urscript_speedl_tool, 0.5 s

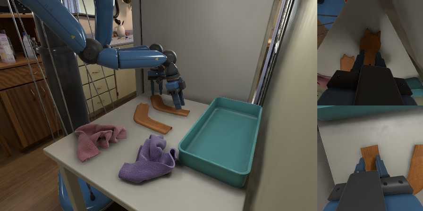R 104 377 752, 27 95 -14, -46 0 -89, 34. L -9 378 910, 3 98 -21, 99 0 13, 34. Base. Camera 1218, 0 45 89, 100 0 0

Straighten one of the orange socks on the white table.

speedl(in_tool([-0.012, 0.003, 0.026, 0.01, 0.00, -0.02]), a=5) # right
rq_move(163) # right
speedl(in_tool([0.006, -0.005, 0.028, 0.00, 0.00, 0.00]), a=5) # left
rq_move(163) # left
set_base([0.000, 0.000, 0.000])
